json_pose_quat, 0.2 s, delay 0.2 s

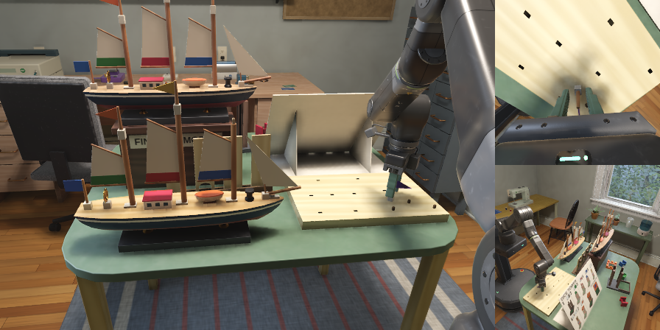R 617 -247 60, 0 0 -100, 67 -74 0, 32. Base. Camera -97 303 524, 88 -18 -44, -19 -98 2
{"arm": {"position": [0.617, -0.247, 0.060], "rotation": [0.001, -0.934, -0.358, 0.002], "gripper": 0.032}, "base": [0.000, 0.000, 0.000]}

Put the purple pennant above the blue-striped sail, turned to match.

{"arm": {"position": [0.617, -0.248, 0.042], "rotation": [0.001, -0.934, -0.358, 0.001]}}
